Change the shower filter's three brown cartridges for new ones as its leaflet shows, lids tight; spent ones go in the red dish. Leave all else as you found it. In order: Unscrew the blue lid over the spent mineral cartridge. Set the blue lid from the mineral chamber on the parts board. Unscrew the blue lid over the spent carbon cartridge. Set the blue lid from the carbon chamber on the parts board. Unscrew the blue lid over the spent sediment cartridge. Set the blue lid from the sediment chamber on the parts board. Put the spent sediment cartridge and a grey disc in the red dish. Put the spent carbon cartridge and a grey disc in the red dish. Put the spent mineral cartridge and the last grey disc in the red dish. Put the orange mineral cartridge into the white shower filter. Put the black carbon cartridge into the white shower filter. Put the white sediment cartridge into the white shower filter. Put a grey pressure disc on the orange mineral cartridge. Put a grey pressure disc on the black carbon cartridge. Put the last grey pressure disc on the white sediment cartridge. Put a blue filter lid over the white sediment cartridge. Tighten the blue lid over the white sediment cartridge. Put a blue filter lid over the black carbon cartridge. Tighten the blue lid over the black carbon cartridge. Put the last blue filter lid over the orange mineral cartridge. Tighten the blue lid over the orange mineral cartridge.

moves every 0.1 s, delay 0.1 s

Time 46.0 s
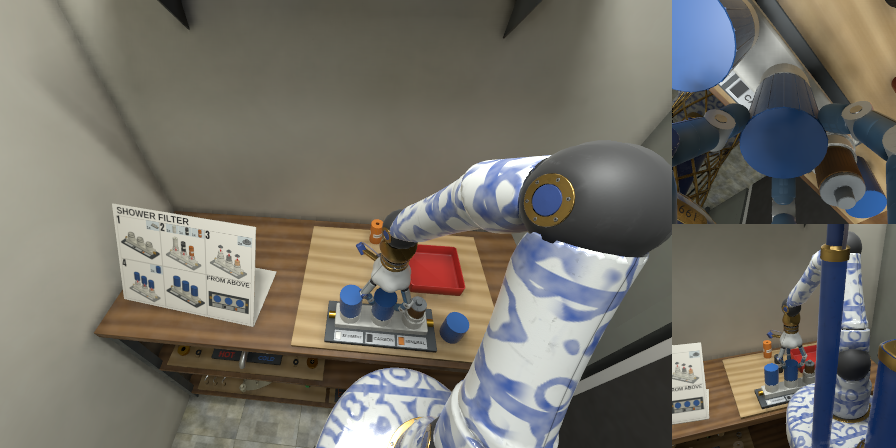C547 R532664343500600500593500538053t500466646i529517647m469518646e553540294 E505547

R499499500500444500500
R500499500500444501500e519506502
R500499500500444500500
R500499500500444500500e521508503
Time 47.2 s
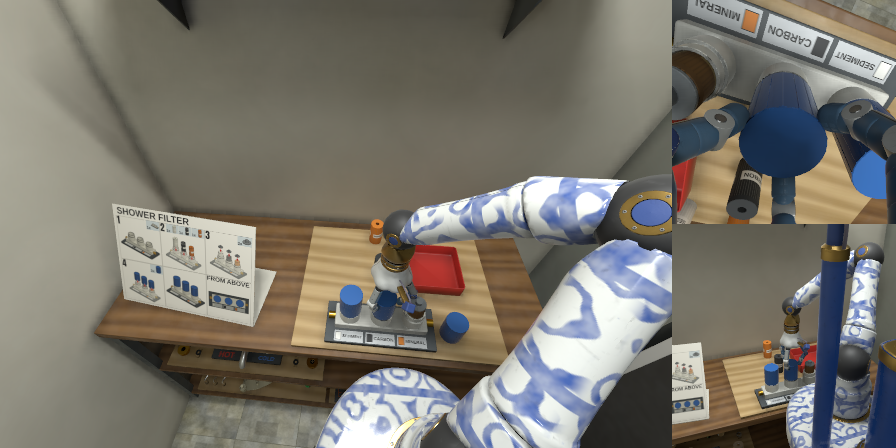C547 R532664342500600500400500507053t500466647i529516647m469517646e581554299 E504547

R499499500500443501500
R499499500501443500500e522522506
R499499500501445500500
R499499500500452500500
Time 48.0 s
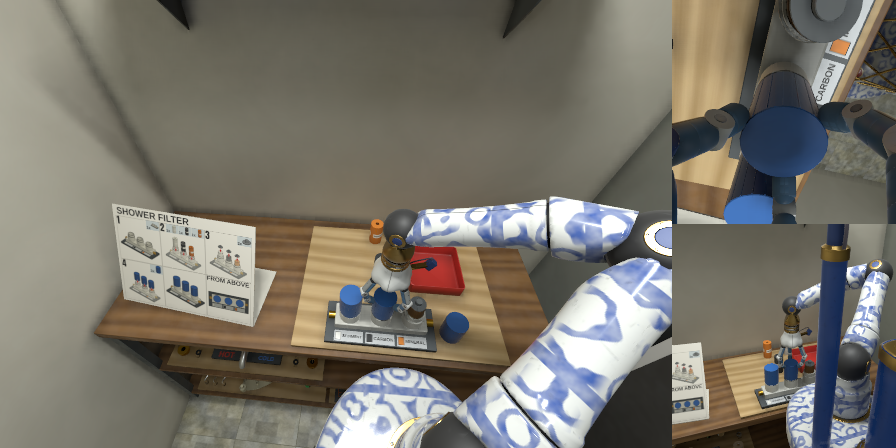C547 R532664343501600500470500404053t500466647i530517647m470518646e593567303 E505547

R499497499500500501500t500498500i501500500m498501500
R499496500499515500500t500498500i501501500e497495498
R499494500499530500500t500495500i505503500m495503500e492488496
R500494500500544500500t500495500i505504499e488481493
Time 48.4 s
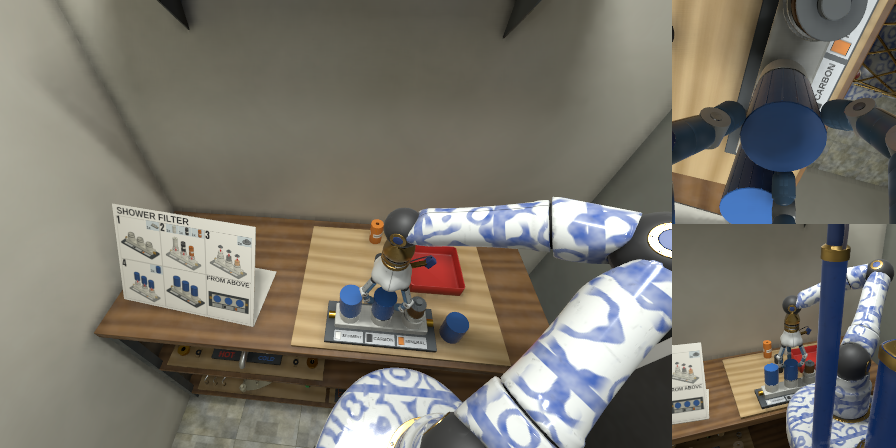C547 R531662343500600500461500408059t500462647i533518647m467519646e593565302 E505547

R501495500500553500500m497502500e483477492
R500497500499557500500t500499500i501501500e480477492
R500498500499558500500
R500499500499558500500
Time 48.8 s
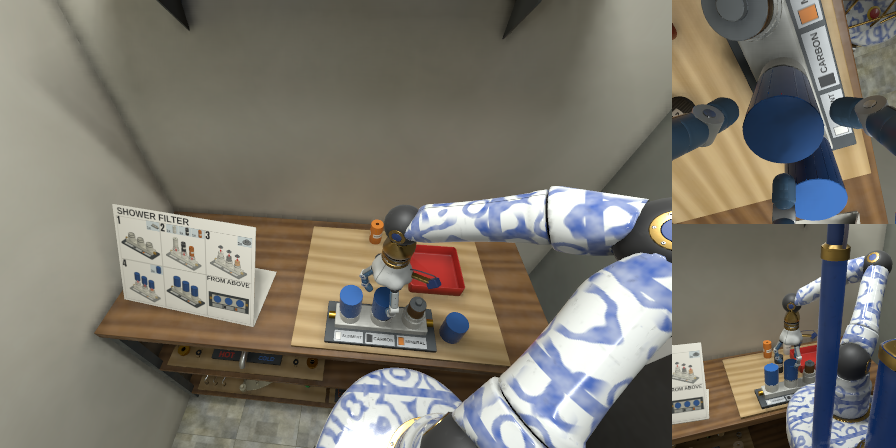C547 R532661343500600500407500464068t500458647i537521647m464521646e584555298 E505547

R500499500499557500500e477482494
R500500500499557500500
R501500500500558500500
R500499500500558500500e476485494
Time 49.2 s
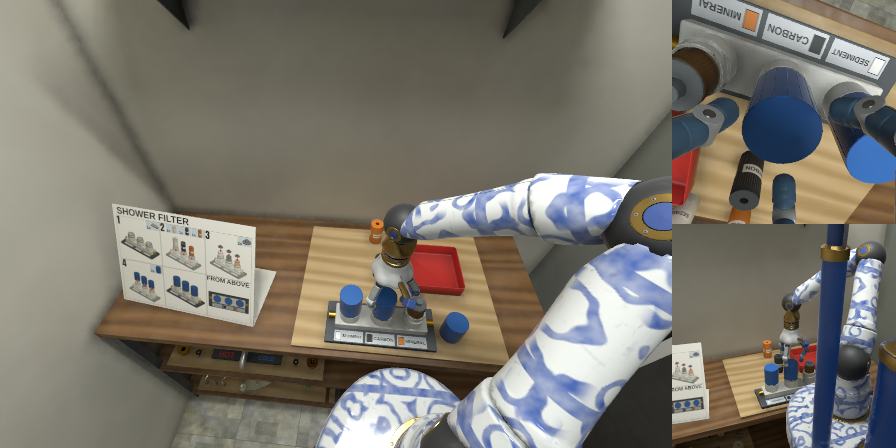C547 R531661343500600500408500538068t500458647i537521647m464521646e576549296 E505547

R500499500500557500500
R501500500499557500500
R500500500499557500500
R500500500500557500500e482493496
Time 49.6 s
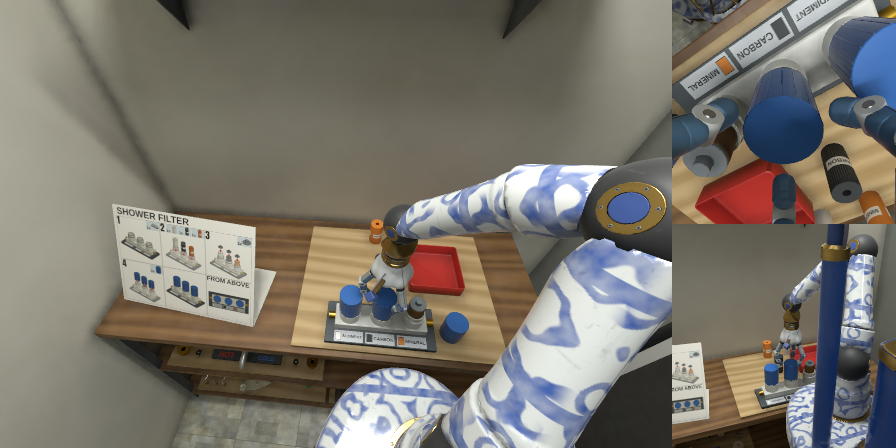C547 R532661342500600500471500596068t500458647i537521647m464521646e565543294 E505547

R500500500500557500500
R500500500500557500500
R500499500500557500500
R500499500500558500500e487496497
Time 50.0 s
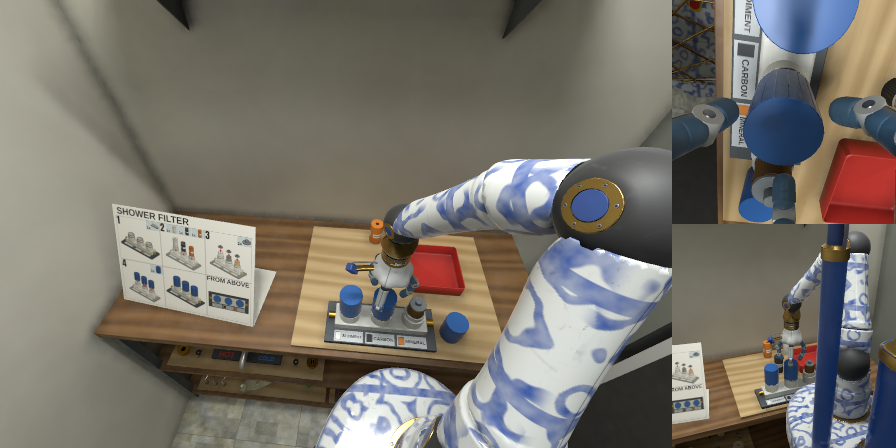C547 R531661343500600500555500584068t500458647i537521647m464521646e556540292 E505547

R501500500500557500500
R500503500500557500500
R500506499500556500500t500503500i497499500m502499500
R500508499500548500500t500505500i495498500m504498500
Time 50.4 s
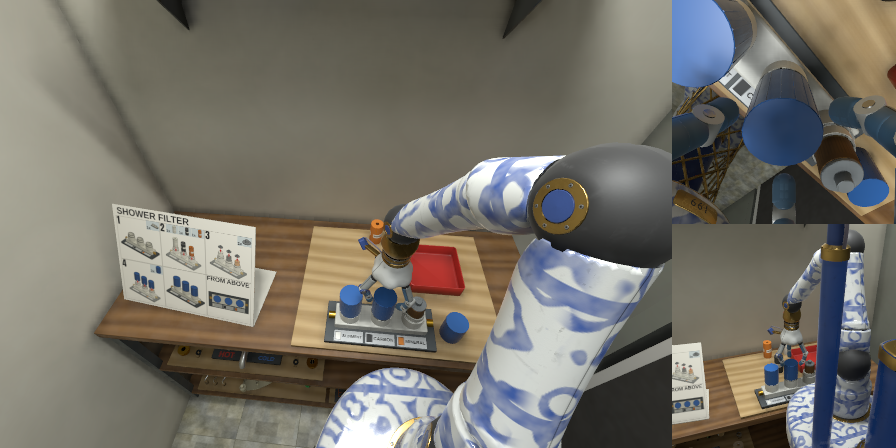C547 R531661343500600500599500511068t500458647i537521647m464521646e550539291 E505547

R500508500500537500500t500505500i495497500
R500504500500521500500t500505500i495497500m504498500
R500501500t500505500i495497500m504497500
Rt500505500i495497500m504497500
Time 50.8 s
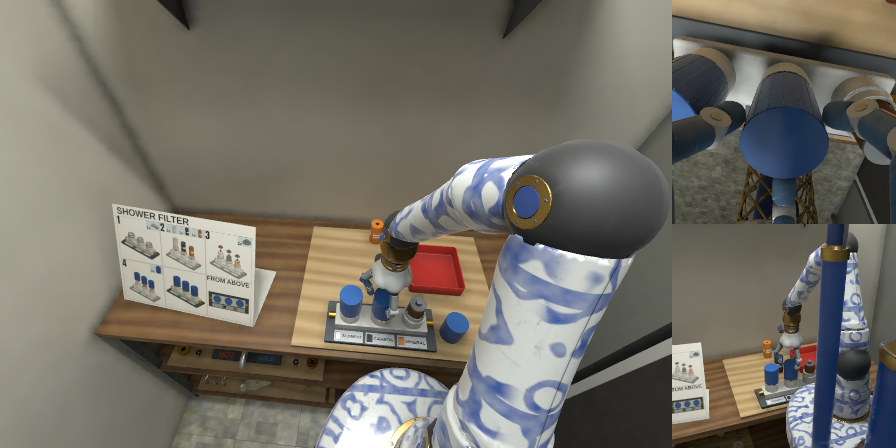C547 R532664342500600500590500457058t500464647i532518647m468519646e547539293 E505547

Rt500501500i499499500m504497500
R500500500500497500500t500503499i495497498m503498499
R500500500500485500500t500508497i490494496m509495497e507501501
R500500500500470500500t500512496i485491494m514493495
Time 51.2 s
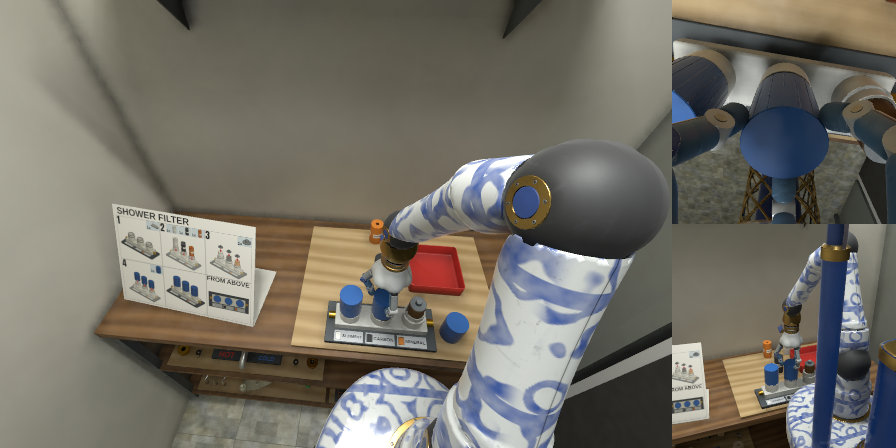C547 R531664343500600500591500458053t500465647i530518647m470517647e547539293 E505547

R500499500500457500500t500512496m514493495
R500499500500448500500i486491495
R500499500500444500500t500511497i486490495
R500499499500443500500e516503501
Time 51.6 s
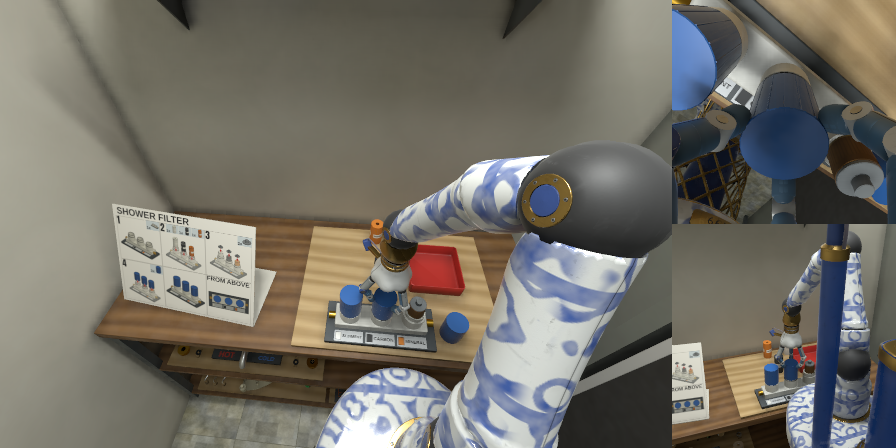C547 R531664343500600500599500517051t500467646i529517646m470517646e551540294 E505547

R500499499501443500500
R500499500500443500500
R500499500500444500500e519506503
R500499500500444501500
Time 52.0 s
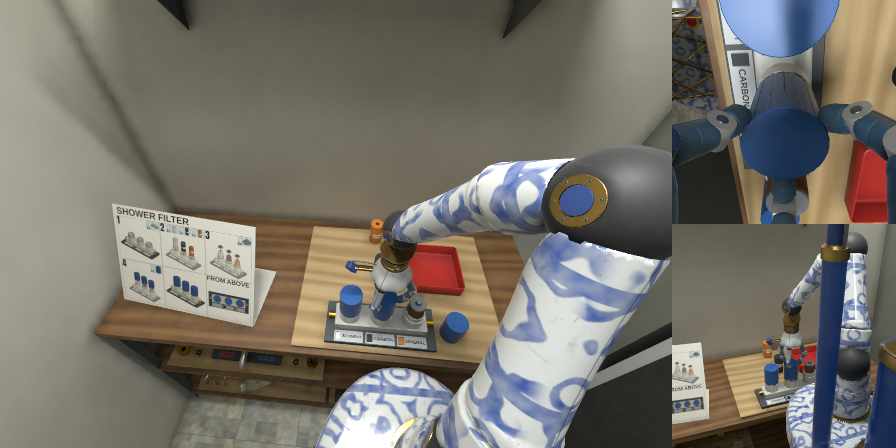C547 R532664342501600500551500586051t500467646i529517646m471517646e558541295 E505547

R500498499500443501500
R500499500500443500500e522509503
R500499500501444500500
R500498500501444500500
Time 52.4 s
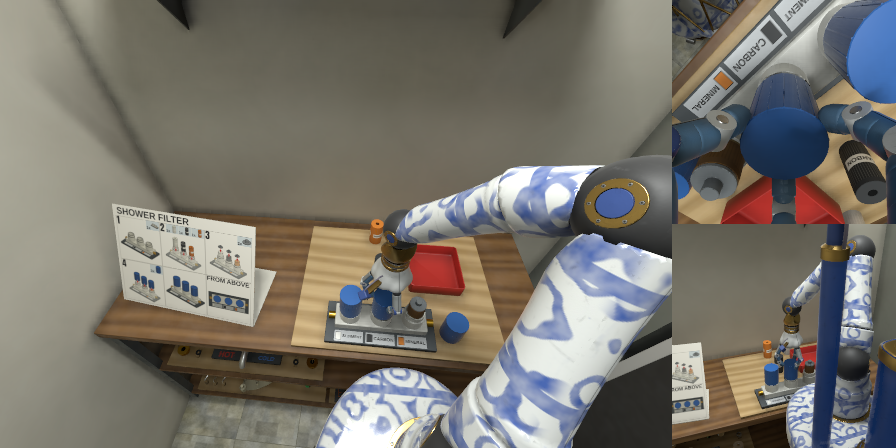C547 R532664342500600500458500591051t500467646i529517647m470517646e569546296 E504547

R499499500500444500500e525514505
R499499500500444500500
R500498500500443501500
R499499499500443500500e526519505
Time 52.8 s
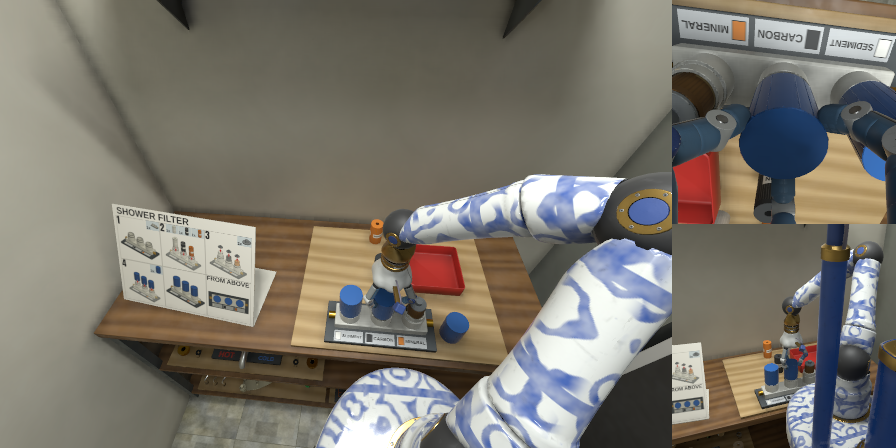C547 R532664342500600500404500527051t500467646i529517647m470517646e580553299 E505547

R499499500501444500500m515494496
R500499500501444501500
R499499499500443500500e521522506
R499499499500445500500
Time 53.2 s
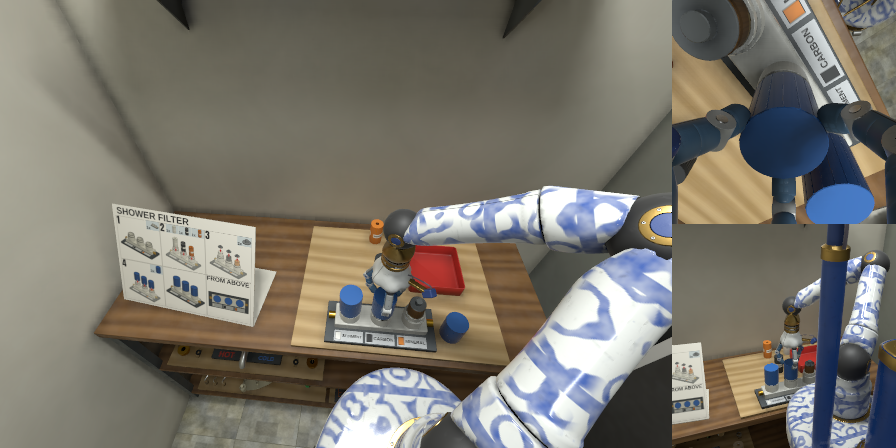C547 R532664343500600500411500454051t500467646i529517647m471517646e587559300 E505547

R499499500500453500500
R499499499500462500500t500509498i489493497m510495497
R499499499500474500500t500503499i496498499m503498499
R500499499500485500500t500499500i500501500m499500500
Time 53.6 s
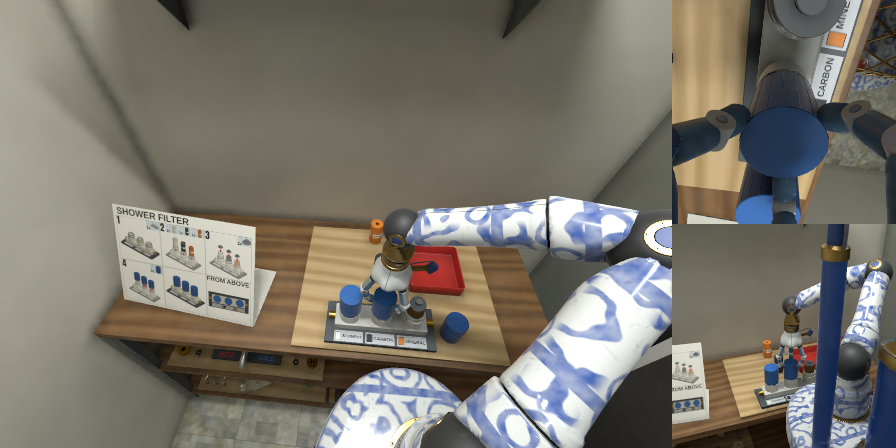C547 R532664343500600500463500407051t500466647i529516647m471517647e594567303 E505547

R500498499500493500500t500499500i501501500m499501500
R499497500500501500500t500498500m499501500
R499494500500515500500t500498500i502501500m498502500e498495497
R500492499500530500500t500495500i505502500m495503500
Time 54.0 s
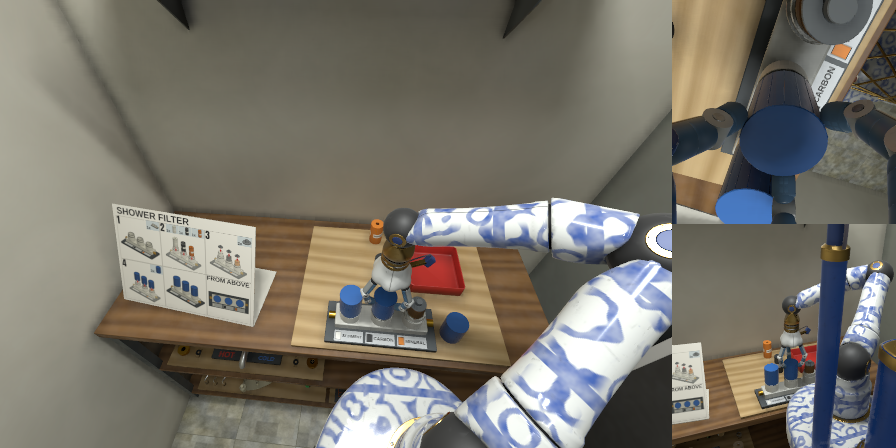C547 R532663343500600500475500403056t500464647i531518647m469518647e594568303 E505547

R500493499500544500500t500493499i506504499m495503500
R500495500499553500500t500496500i504503500
R500497500499557500500e482479493
R500498500500558500500
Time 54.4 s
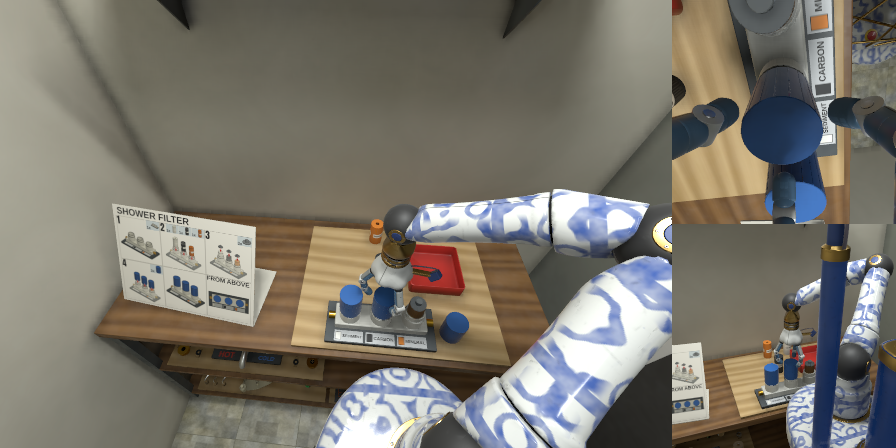C547 R532660342500600500424500435067t500458646i536521647m465520647e589560300 E505547

R500499500500557500500
R500500500499557500500
R500500500499558501500e478483494
R501499501500558500500
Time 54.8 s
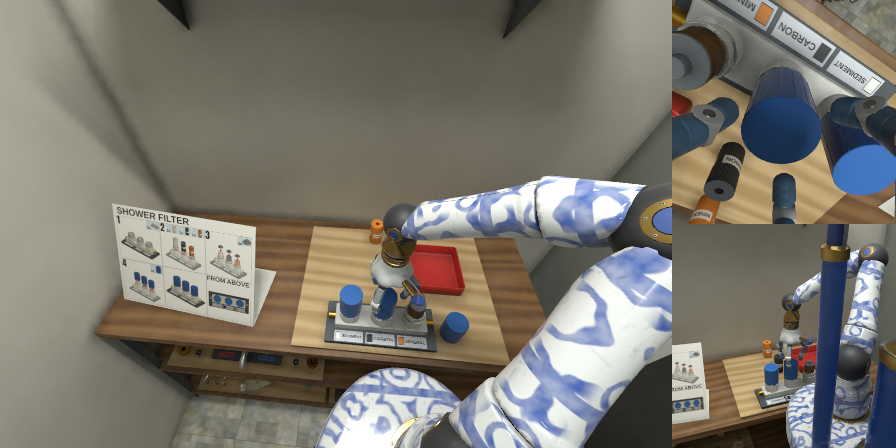C547 R531660342500600500404500528068t500458647i537522647m464521647e577549296 E505547

R501499500500557500500
R500500500500557500500e477488494
R500500500500557500500
R500500500500557500500
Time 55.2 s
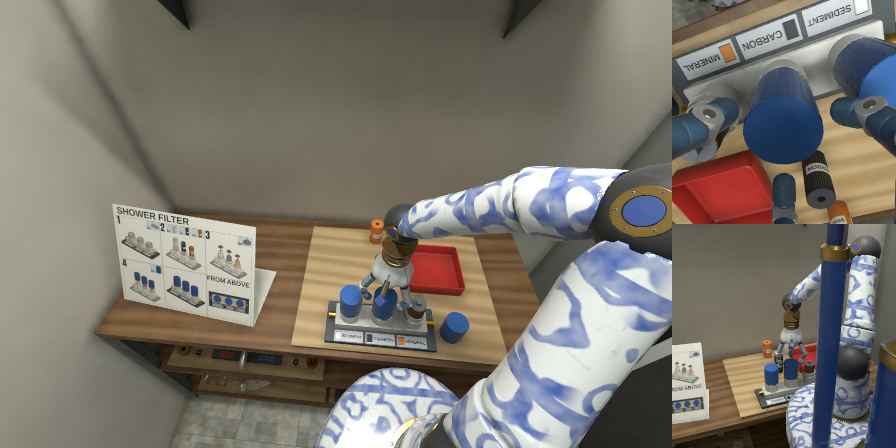C547 R532660342500600500460500592068t500458647i537522647m464521647e566543293 E504547

R500499500499558500500
R501499500499557500500e484494497
R501500500500557500500
R500500500500557500500
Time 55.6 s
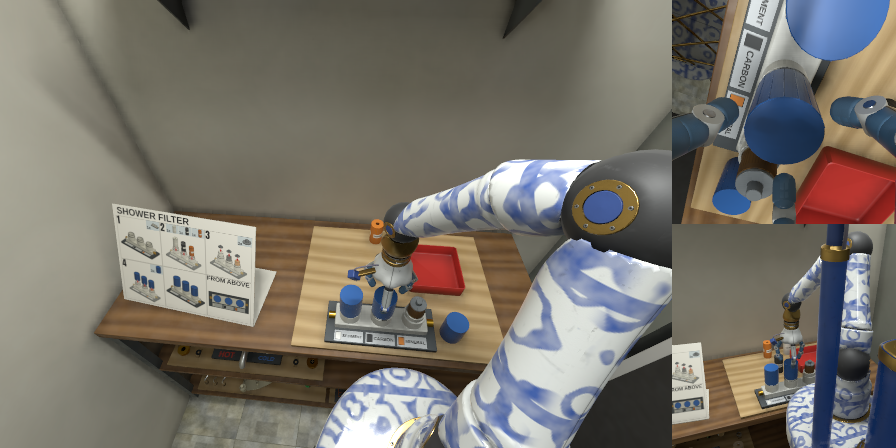C547 R532660342500600500535500593068t500458647i537522647m464521647e559540292 E504547

R500500500500557500500
R500500500500557500500e488497498
R500503500500557500500
R500506500500556500500t500503500i497498500m503498500
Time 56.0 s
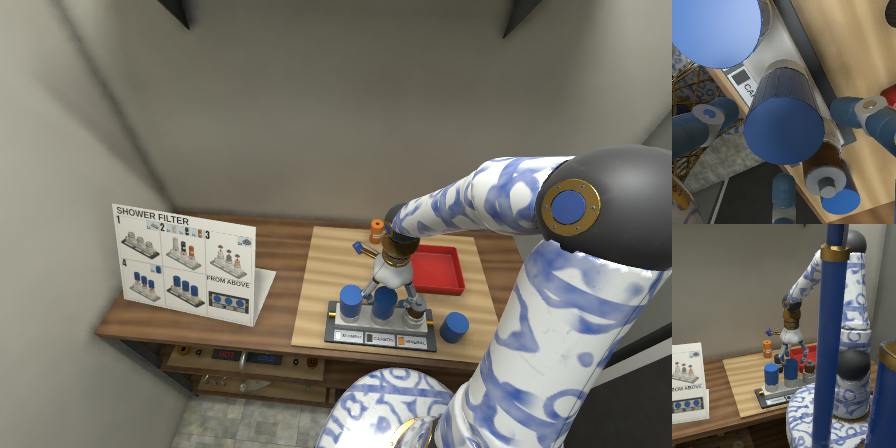C547 R532660342500600500597500522068t500458647i537522647m464521647e551538291 E504547

R500508500500548500500t500505500i495497500m504497500
R500507499500537500500t500506500m504497500
R500504500500521500500t500506500i495497500m505497500
R500501500500507499500t500506500i495497500m505498500
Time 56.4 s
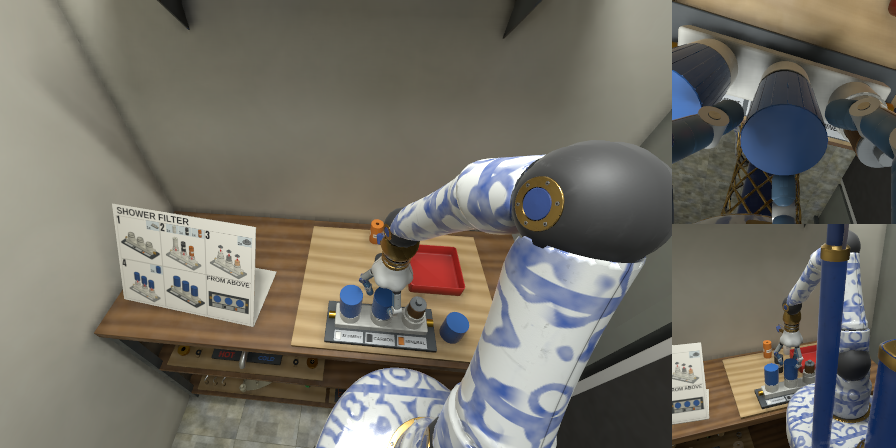C547 R531663342499600500592501462060t500462647i533519647m467519647e548539292 E505547

Rt500506500i495497500m505498500
Rt500501499i498499499m501499499
R501500500500497500500t500505498i493496497m507496498
R501500500500485500500t500511496i486492495m513492495e507501501
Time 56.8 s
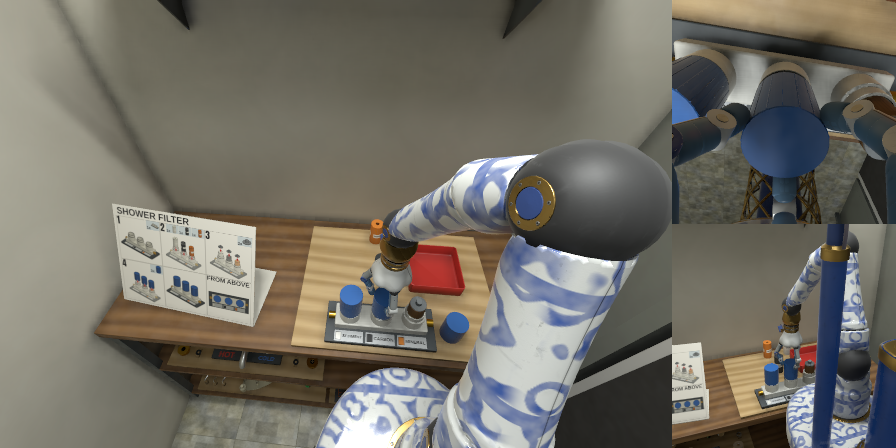C547 R531663343500600500590500456054t500466647i531518648m470518647e547539293 E505547

R500500500500470500500t500516495i481489493m520489493
R500499499500456500500t500516495
R500499499500447500500i483489493m519490493
R500499499500443500500
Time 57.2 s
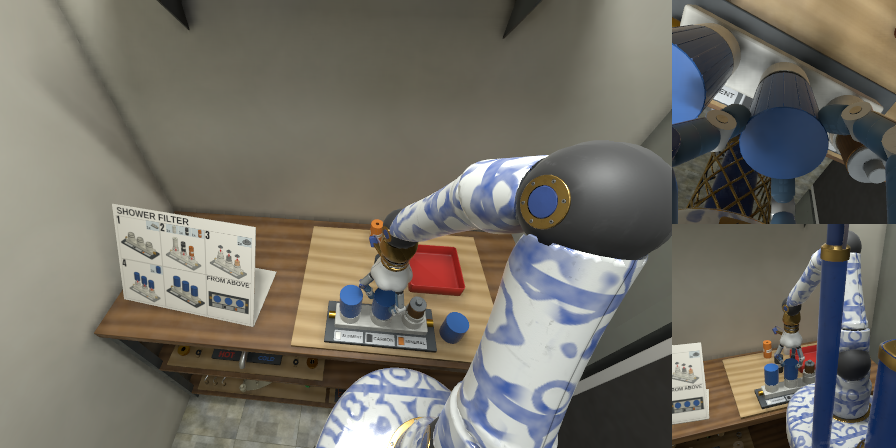C547 R532664342500600500600500496051t500467646i529517646m471516646e550539293 E505547

R500499499500442501500e518504502
R500499499500442501500
R500499500500442500500
R500499500500442500500e519506502
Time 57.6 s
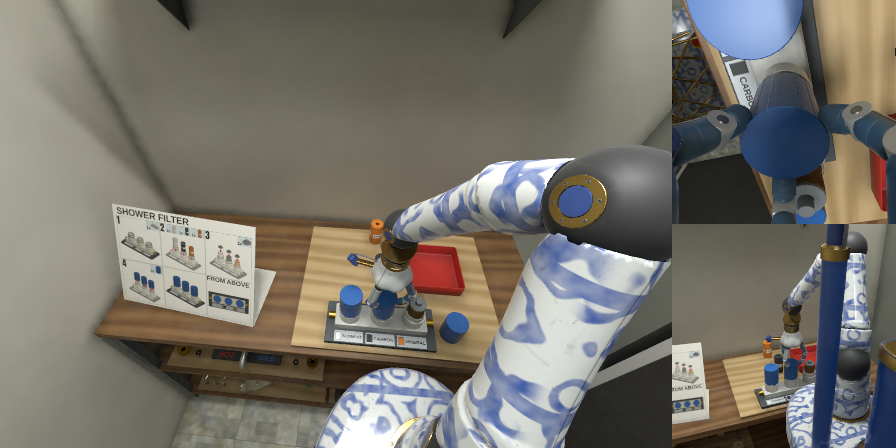C547 R531664342500600500567500574050t500467646i529517646m471517646e557541294 E505547

R500499500500443500500
R500499499501443500500e523508503
R500499499500443501500
R500499500500443501500
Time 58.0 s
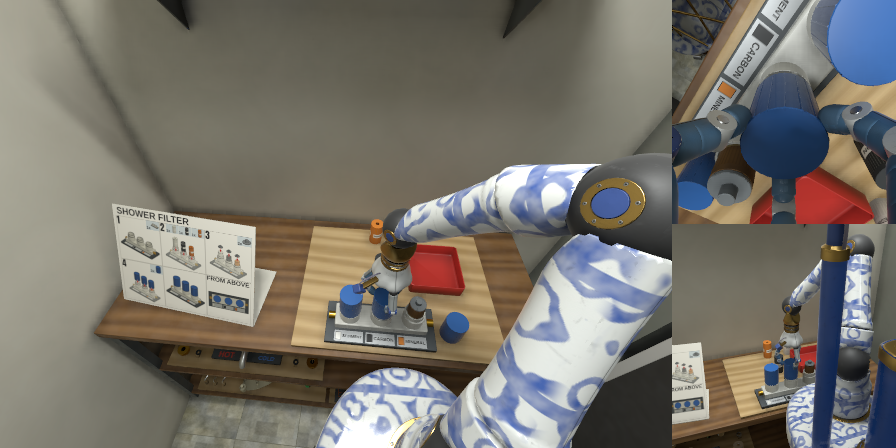C547 R532663342501600500486500599051t500468646i528518646m471517647e566544295 E505547

R500499500500442500500i483487493
R500499500501442500500e525516504
R500499500500443500500
R500499499500443500500
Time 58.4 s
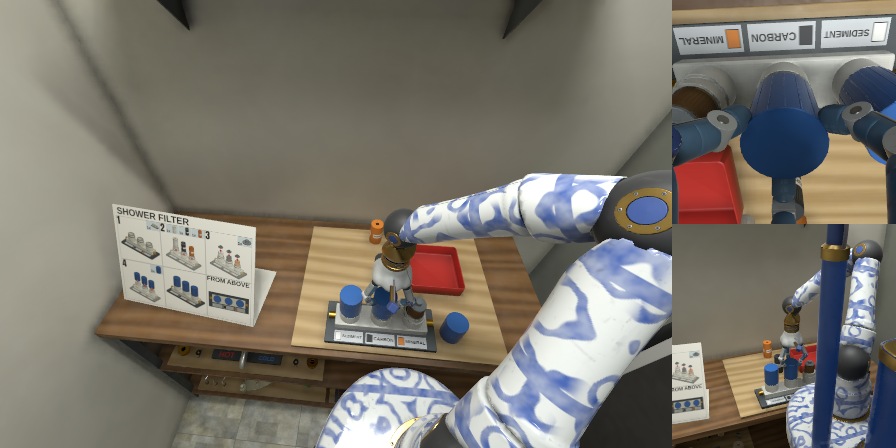C547 R532663342500600500409500543050t500468646i529517646m471517647e579552298 E504547

R499498500500442500500e525520505
R499498499500442501500
R499498499500443501500
R499497499501443500500
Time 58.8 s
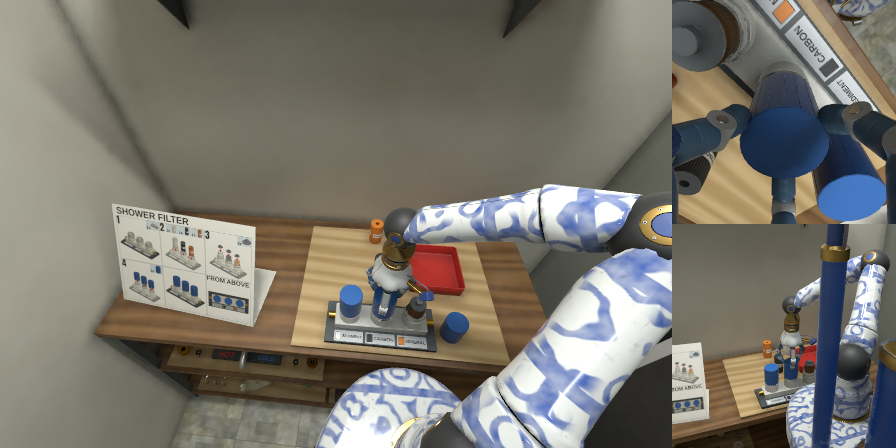C547 R532663342500600500409500458050t500467646i528517646m470517647e589561300 E505547

R499497499501444500500e518521505
R500497500500452500500
R500499500500462500500
R499499499500479500500
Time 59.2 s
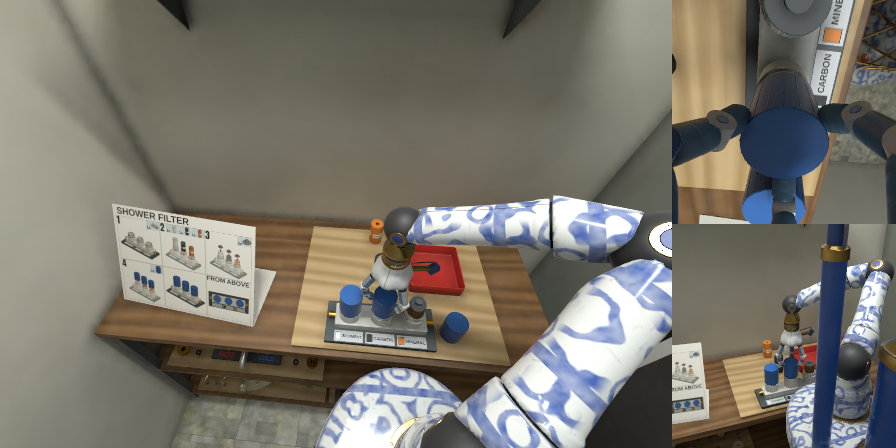C547 R532662343500600500458500409050t500467646i529517646m471517647e594567302 E505547

R500500499500493500500
R500500500
hold
hold
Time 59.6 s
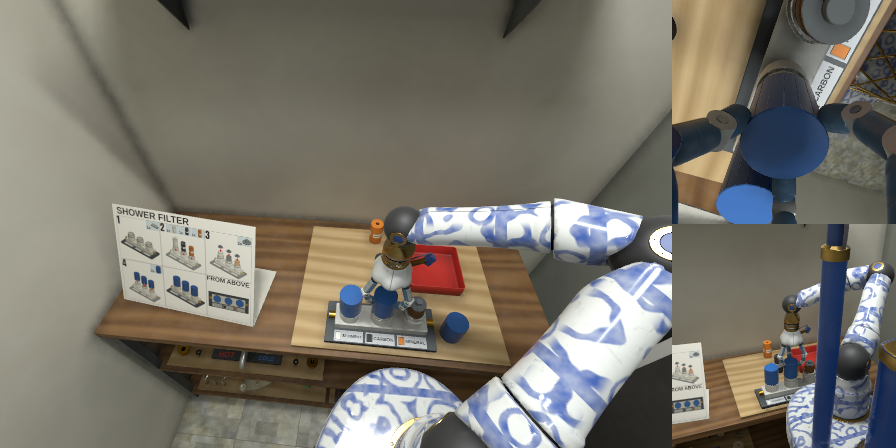C547 R532662343500600500477500403050t500467646i529517646m471517647e595569303 E505547

R500492500
R500482501
R500469501e502492489
R500457501
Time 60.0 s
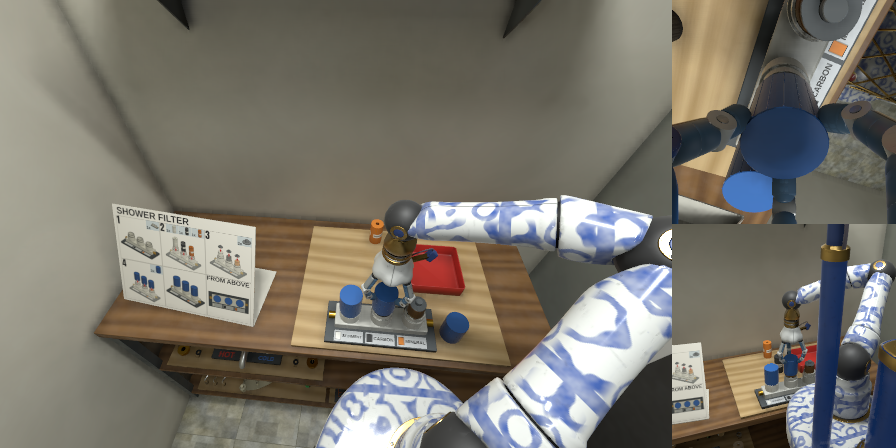C547 R532657343500600500477500403050t500467646i529517646m471517646e595567301 E505547

R499453503
R495457508500503500500
R489476517499519500500
R483498526499536500500
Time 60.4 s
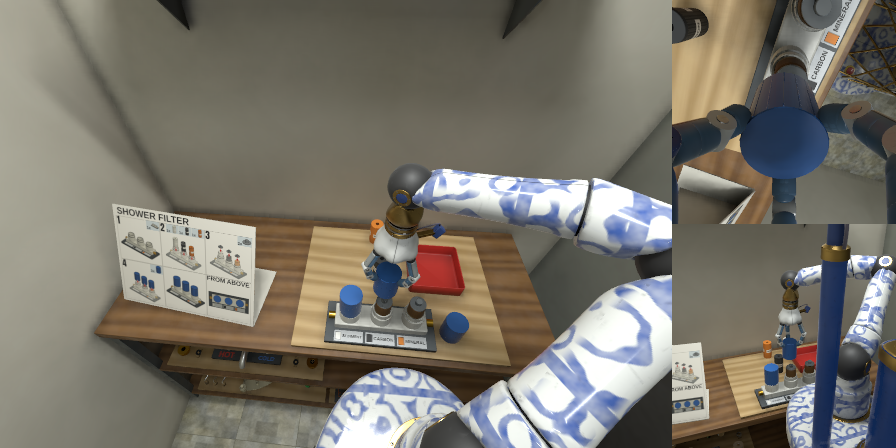C546 R530638345500600501471501404050t500467646i529517646m471517646e594562296 E504547

R478517533499544500500e468494528
R476528535500545500500e468502534
R477533535501545500500e467507535
R478535534501545500500e468511533
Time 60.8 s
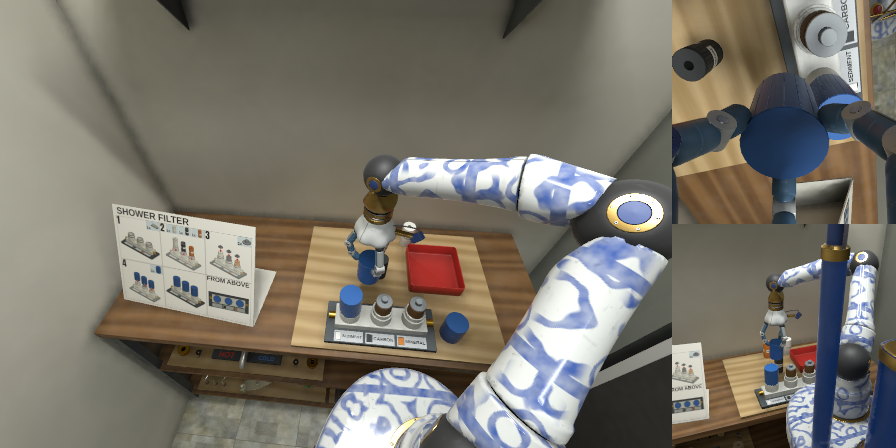C547 R521647359500600499419500441050t500467646i529517646m471517646e581559307 E505547

R480540529501546500500e470514531
R484545524501547500500e473516528
R490547515501546500500e477515522
R495546508501541500500e482514517
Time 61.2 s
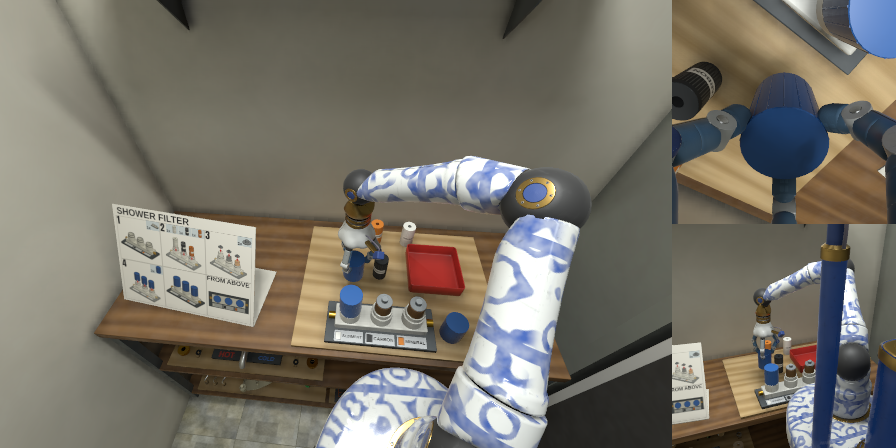C547 R513665371500600499400500507050t500467646i529517646m471517646e567566321 E505547

R498535503501530500500e488510511
R500521501501519500500e493506506
R501510499501509500500
hold
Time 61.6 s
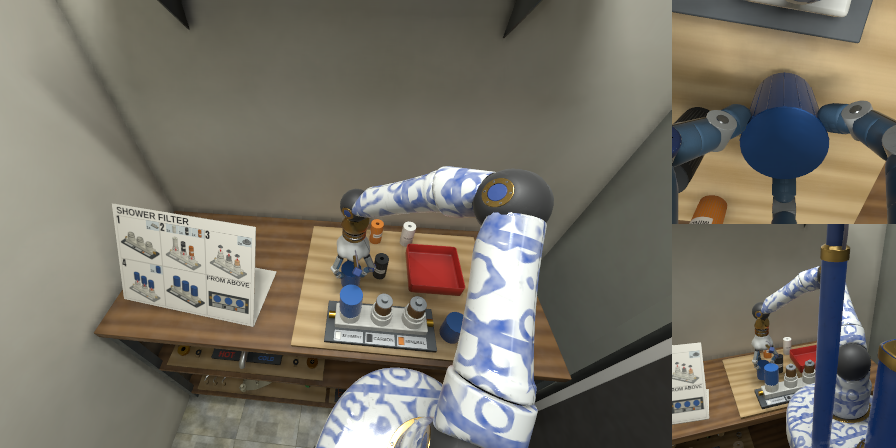C547 R512678372500600500411500546050t500467646i529517646m471517646e561570327 E505547

hold
hold
R500507500i483489493m518488492
R500513500
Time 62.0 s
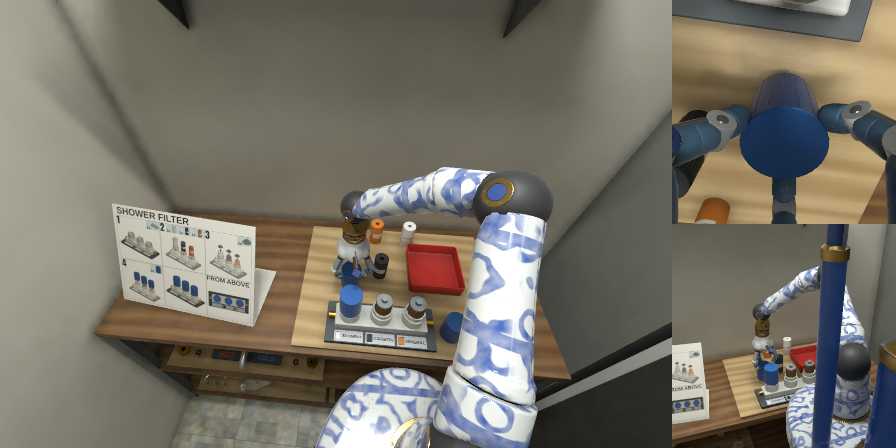C547 R512678372500600500411500546050t500467646i529517646m471517646e561570326 E505547

R500514500
R500511499t500511497i487492496m514491495
R500506499t500504499i495497499m505497499
Rt500499500i501500500m499500500
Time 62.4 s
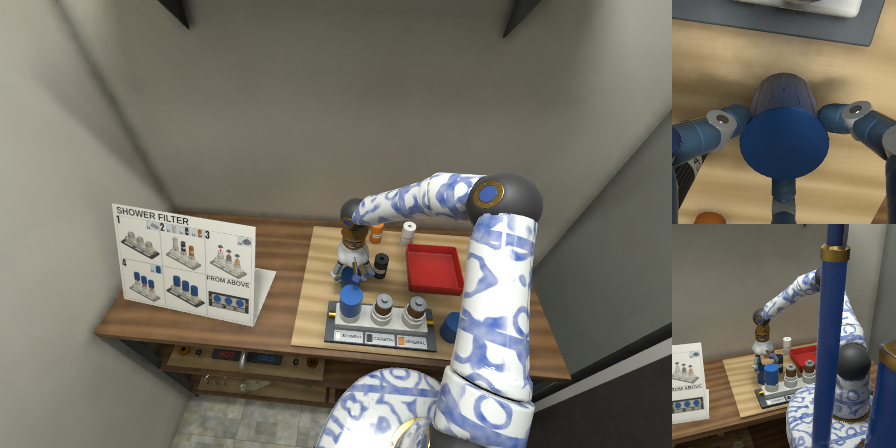C547 R512684372500600500411500546051t500467646i529517646m471517646e560573329 E505547

Rt500499500i501500500m499501500
Rt500498500i502501500m499501500
Rt500498500i502501500m499501500
Rt500494500i505503500m496502500
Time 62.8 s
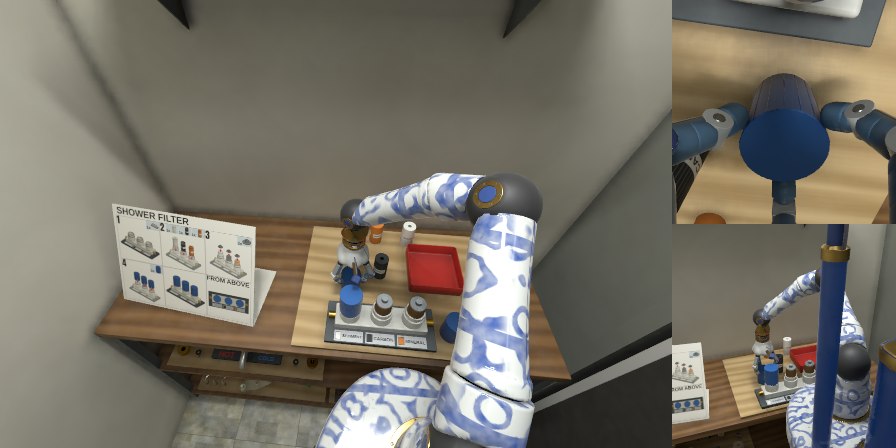C547 R512684372500600500411500546056t500465647i531518647m469518647e560573329 E505547

Rt500493500i506503500m494504500
Rm495503500
hold
hold
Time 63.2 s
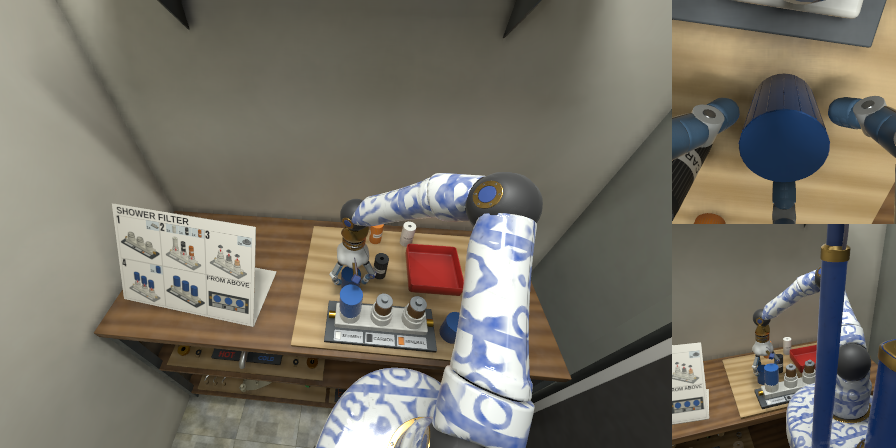C547 R512684372500600500411500546068t500458647i537521647m463521647e560573329 E505547

hold
R500492500
R500483500
R500470499
R500459498e505480485
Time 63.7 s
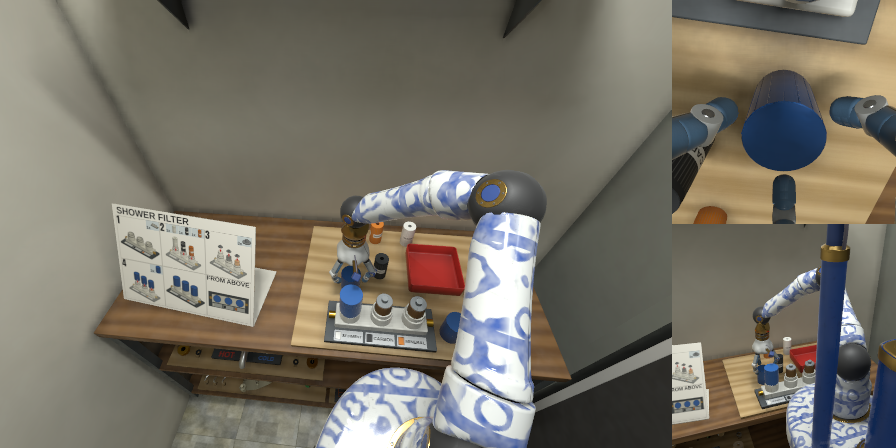C547 R512681372500600500411500546069t500458646i537521647m463521647e561571327 E505547

R499457493499502500500e505478482
R499462488499508500500t500501500i498499500m501499500e502477480
R499469485499526500500i499500500e495474478
R499475483499543500500e489472477
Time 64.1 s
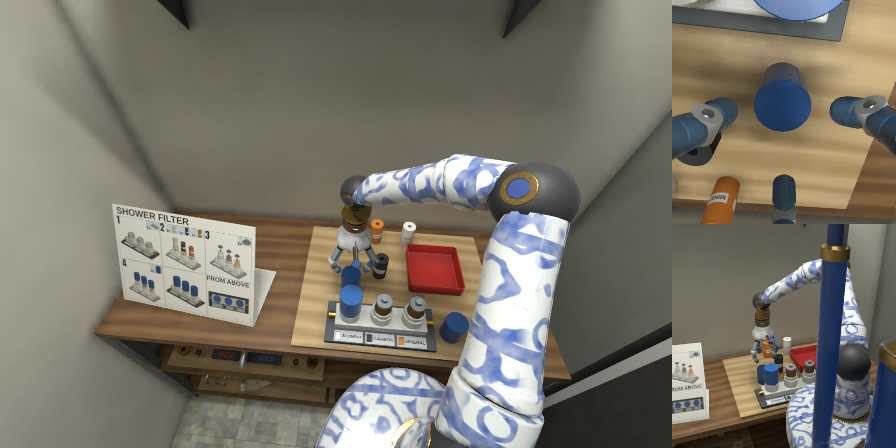C547 R512663369500600501414500551069t500458646i537521647m463521647e562561319 E505547

R499480481499551500500e485473476
R498482478499553500500e484474473
R498483475499553500500e483475471
R499484475499552500500e482476469
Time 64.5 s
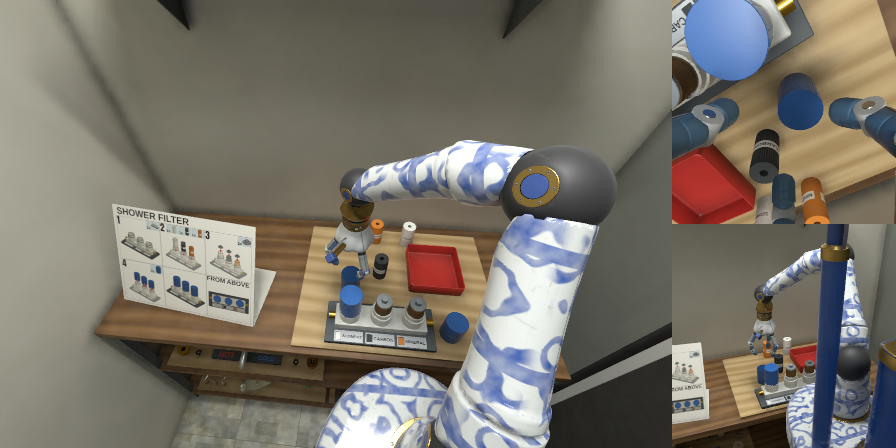C547 R511654361500600501469499595067t500458647i536521647m464521647e556549308 E505547

R499486476499553500500e482479470
R498490477499553500500e483484473
R499496480499552500500e485488479
R499502484499552500500e487492485
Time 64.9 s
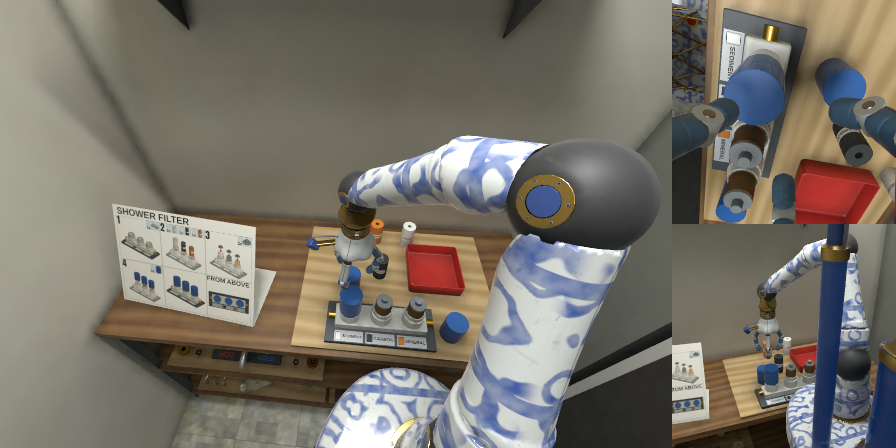C547 R511648350500600501547499588067t500458647i536521647m464521647e548540295 E505547

R500509488499552500500e489496493
R499514491499550500500e491500500
R500515494500543500500e493501504
R500514497500533500500
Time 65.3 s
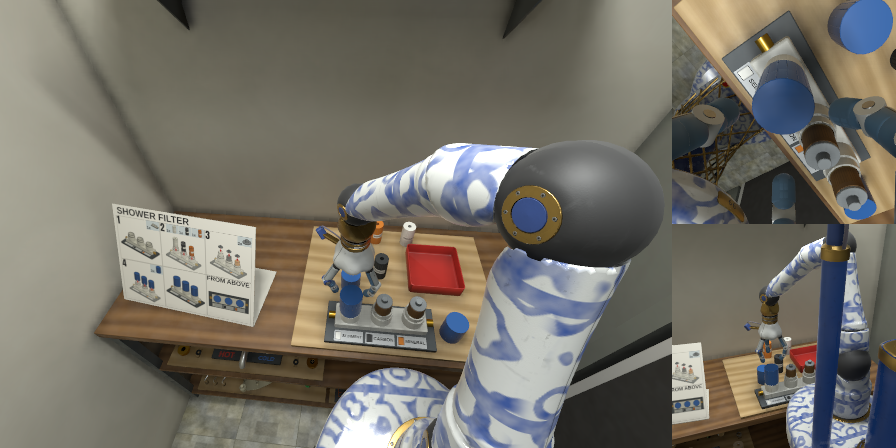C547 R510652344500600500598500521067t500458647i536521647m464521647e543538291 E505547

R500509499500518500500
R500503500500506500500
hold
hold
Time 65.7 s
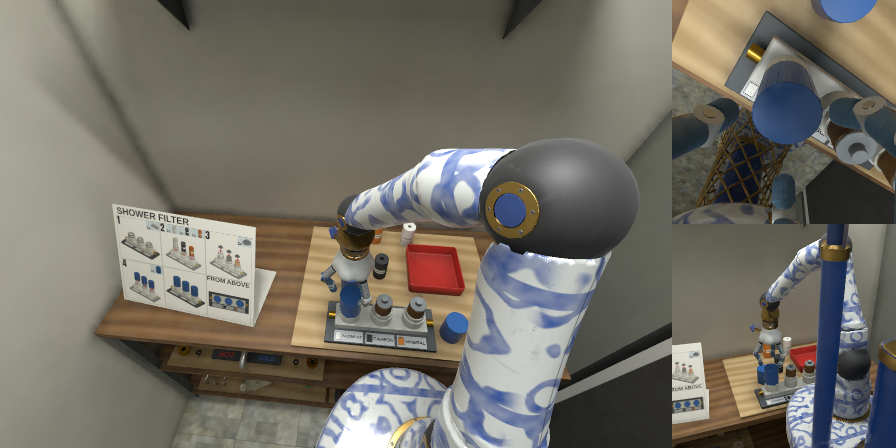C547 R510656344500600500600500498067t500458647i536521647m464521647e542539293 E505547

R501504501
R501509502
R501515502
R500519501t500503500i498498500m503499500
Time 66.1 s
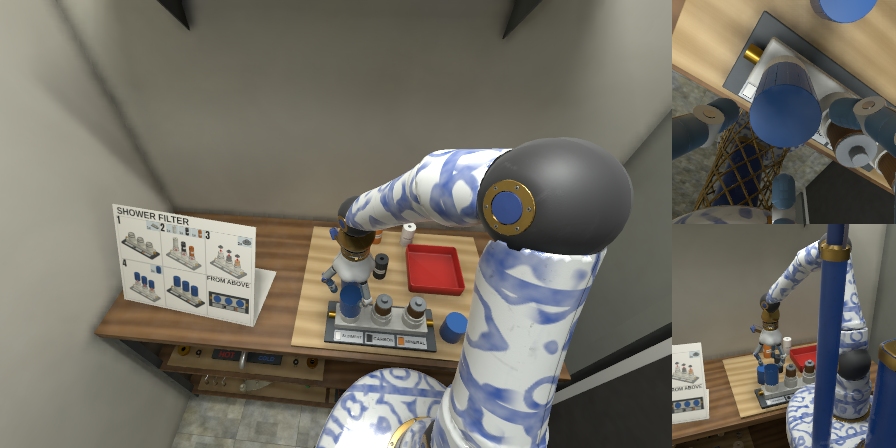C547 R510658344500600500600500498067t500458647i536521647m464521647e542539294 E505547

R500517500t500505500i496497500m504498500
R500512500t500505500i496497500m504498500
Rt500505500i495498500m504497500
Rt500505500i495498500m504497500
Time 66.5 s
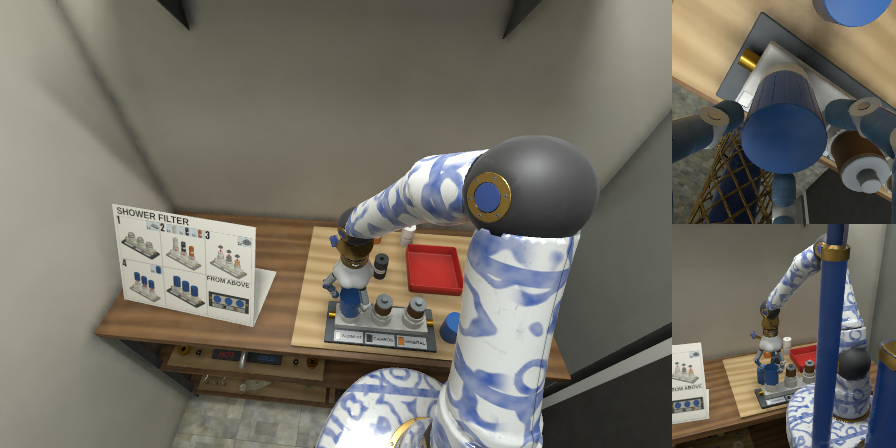C547 R510665344500600500600500498060t500462647i533519647m467519647e541542300 E505547

Rt500505500i495497500m504497500
Rt500501500i499499500m501499500
Rt500506498i492495497m508496497
Rt500512496i485491494m515492494
R500500500500498500500t500516494i480489492m520489492
R500500500500487500500t500516495m519489493
